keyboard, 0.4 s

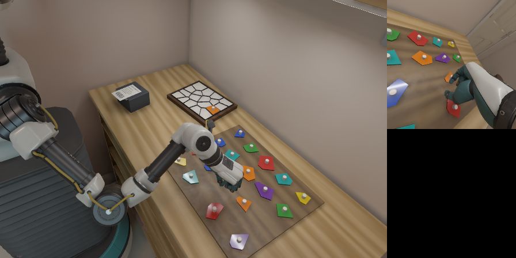R 141 697 493, 1 100 0, 98 -1 -22, 11, tips 15 29 124, 15 65 125, 6 44 74, -10 40 66, -21 39 60. Base. Camera 772, 3 68 73, 100 -4 0

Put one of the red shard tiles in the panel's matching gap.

> a32 f16 s46 e20 x1
